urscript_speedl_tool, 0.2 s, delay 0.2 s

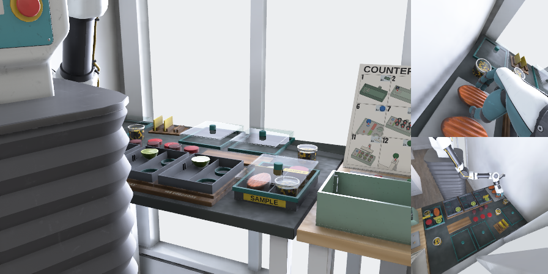R -444 396 1372, -14 99 7, 46 0 89, 44, tips 15 17 124, 23 77 125, 6 77 125, -10 41 65, -21 39 59. Base. Camera 439, -1 28 96, 100 2 0

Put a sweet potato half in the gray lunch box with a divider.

speedl(in_tool([0.001, 0.017, -0.001, 0.00, 0.00, 0.00]), a=5)
rq_move(151)
set_thumb([0.000, 0.009, 0.000])
set_index([0.000, 0.000, 0.000])
set_middle([0.000, 0.000, 0.000])
set_ring([0.000, 0.000, -0.005])
set_little([0.000, 0.000, 0.000])
set_base([0.000, 0.000, 0.00])
